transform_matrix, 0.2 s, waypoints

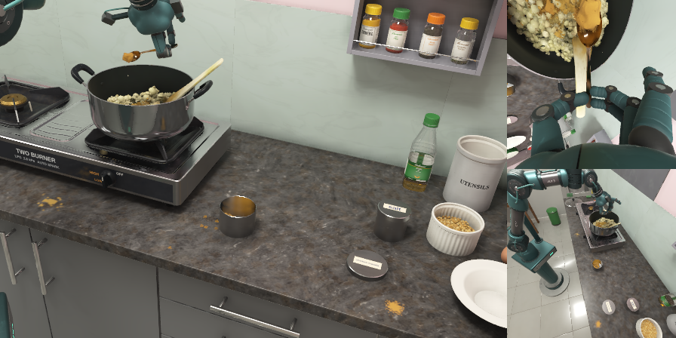R 581 473 347, 43 35 -83, 26 83 49, 1, tips 0 -14 129, 35 82 143, 12 5 131, -12 6 131, -35 82 143. Camera 235 -664 749, 39 75 -53, 90 -43 6
matrix: -0.865 0.259 0.429 0.581 0.425 0.833 0.354 0.473 -0.266 0.488 -0.831 0.347; gripper: 0.001; thumb: 0.000 -0.014 0.129; index: 0.035 0.082 0.143; middle: 0.012 0.005 0.131; ring: -0.012 0.006 0.131; little: -0.035 0.082 0.143

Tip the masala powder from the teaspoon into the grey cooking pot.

matrix: -0.844 0.102 0.526 0.581 0.373 0.817 0.440 0.476 -0.384 0.568 -0.728 0.346; gripper: 0.000; thumb: 0.000 -0.009 0.125; middle: 0.012 0.003 0.130; ring: -0.012 0.004 0.131; little: -0.035 0.083 0.143
